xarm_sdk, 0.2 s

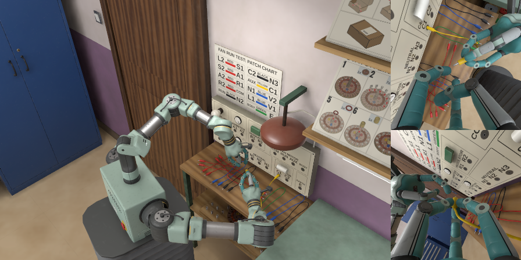R 566 -55 195, 44 88 18, 7 16 -98, 6, tips 0 -13 146, 8 5 146, -10 5 146. L 567 -7 227, 27 -26 -93, -45 -88 11, 29, tips 0 -29 102, 17 -10 147, -17 -10 146. Base. Camera -242 -1092 1551, 36 69 -63, 85 -51 -7
right.set_servo_cartesian([566.2, -55.0, 194.7, -79.9, 0.4, -26.7])
right.set_gripper_position(37)
right.move_thumb(0.0, -12.7, 146.1)
right.move_index(8.1, 4.6, 146.4)
right.move_middle(-9.8, 5.3, 146.2)
left.set_servo_cartesian([566.8, -6.6, 227.2, 173.0, -20.8, -24.7])
left.set_gripper_position(172)
left.move_thumb(0.0, -28.7, 102.1)
left.move_index(16.7, -9.5, 146.5)
left.move_middle(-16.7, -9.6, 146.2)
base.move(0.0, 0.0, 0.0)

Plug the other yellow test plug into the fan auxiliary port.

right.set_servo_cartesian([591.4, -107.6, 191.2, -84.2, 1.5, -43.1])
right.set_gripper_position(14)
right.move_thumb(0.0, 3.2, 137.4)
right.move_index(-10.9, -8.3, 133.4)
right.move_middle(8.4, -6.3, 133.2)
left.set_servo_cartesian([550.3, 23.3, 234.5, 170.8, -16.1, -5.0])
left.set_gripper_position(169)
left.move_thumb(0.0, -28.6, 102.2)
left.move_index(17.0, -9.7, 146.6)
left.move_middle(-17.1, -9.9, 146.5)
base.move(-0.1, 0.0, 0.0)
